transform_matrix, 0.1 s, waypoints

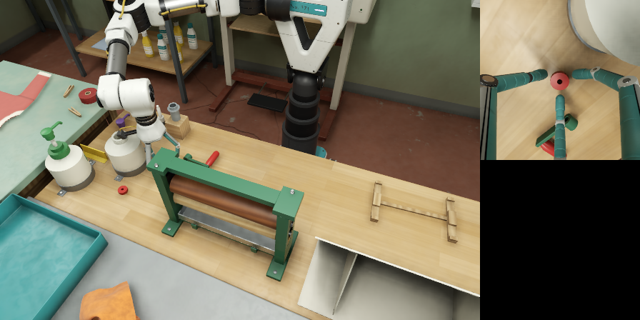R 547 -298 24, -1 0 -100, -97 -24 1, 43, tips 0 -28 200, 24 14 200, -24 14 200. Base. Camera 1041 282 830, -58 -33 -75, -45 89 -5
matrix: 0.244 -0.970 -0.005 0.547 -0.970 -0.244 -0.002 -0.298 0.001 0.006 -1.000 0.024; gripper: 0.043; thumb: 0.000 -0.028 0.200; index: 0.024 0.014 0.200; middle: -0.024 0.014 0.200
base: 0.000 0.000 0.000

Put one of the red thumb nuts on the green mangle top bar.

matrix: 0.246 -0.969 0.005 0.547 -0.969 -0.246 -0.002 -0.298 0.003 -0.005 -1.000 0.012; gripper: 0.030; thumb: 0.000 -0.020 0.200; index: 0.019 0.011 0.200; middle: -0.019 0.011 0.200
base: -0.001 0.000 -0.001
